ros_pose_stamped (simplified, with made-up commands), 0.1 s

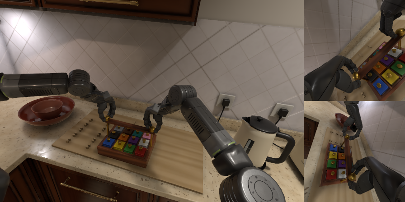R 556 -118 168, -1 0 -100, 53 85 -1, 27, tips 16 26 124, 24 68 125, 6 68 125, -10 41 60, -22 40 55. L 555 96 167, -1 0 -100, -98 20 1, 26, tips 16 -26 124, 24 -67 125, 6 -68 125, -10 -40 62, -22 -40 55. Base. Camera 46 -227 588, 85 20 -49, 28 -96 8
right_pose: {position: {x: 0.5555, y: -0.1180, z: 0.1679}, orientation: {x: -0.273, y: -0.962, z: 0.002, w: 0.004}}
right_gripper: {position: 0.0268}
right_thumb: {thumb_x: 0.0156, thumb_y: 0.0261, thumb_z: 0.1241}
right_index: {index_x: 0.0241, index_y: 0.0676, index_z: 0.1253}
right_middle: {middle_x: 0.0059, middle_y: 0.0681, middle_z: 0.1251}
right_ring: {ring_x: -0.0100, ring_y: 0.0406, ring_z: 0.0601}
right_little: {little_x: -0.0220, little_y: 0.0403, little_z: 0.0545}
left_pose: {position: {x: 0.5551, y: 0.0964, z: 0.1671}, orientation: {x: 0.634, y: -0.773, z: -0.003, w: 0.002}}
left_gripper: {position: 0.0264}
left_thumb: {thumb_x: 0.0157, thumb_y: -0.0261, thumb_z: 0.1242}
left_index: {index_x: 0.0238, index_y: -0.0672, index_z: 0.1253}
left_middle: {middle_x: 0.0062, middle_y: -0.0678, middle_z: 0.1251}
left_ring: {ring_x: -0.0096, ring_y: -0.0402, ring_z: 0.0620}
left_little: {little_x: -0.0217, little_y: -0.0398, little_z: 0.0549}
base: {forward: 0.0000, left: 0.0000, turn_left: 0.000}

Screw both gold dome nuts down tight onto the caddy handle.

right_pose: {position: {x: 0.5563, y: -0.1182, z: 0.1677}, orientation: {x: -0.036, y: -0.999, z: -0.002, w: 0.001}}
right_gripper: {position: 0.0277}
right_thumb: {thumb_x: 0.0158, thumb_y: 0.0260, thumb_z: 0.1242}
right_index: {index_x: 0.0241, index_y: 0.0682, index_z: 0.1255}
right_middle: {middle_x: 0.0059, middle_y: 0.0686, middle_z: 0.1249}
right_ring: {ring_x: -0.0101, ring_y: 0.0404, ring_z: 0.0639}
right_little: {little_x: -0.0220, little_y: 0.0403, little_z: 0.0575}
left_pose: {position: {x: 0.5555, y: 0.0959, z: 0.1669}, orientation: {x: 0.794, y: -0.607, z: -0.003, w: 0.002}}
left_gripper: {position: 0.0272}
left_thumb: {thumb_x: 0.0154, thumb_y: -0.0255, thumb_z: 0.1242}
left_index: {index_x: 0.0238, index_y: -0.0671, index_z: 0.1253}
left_middle: {middle_x: 0.0064, middle_y: -0.0681, middle_z: 0.1251}
left_ring: {ring_x: -0.0096, ring_y: -0.0402, ring_z: 0.0640}
left_little: {little_x: -0.0208, little_y: -0.0394, little_z: 0.0583}
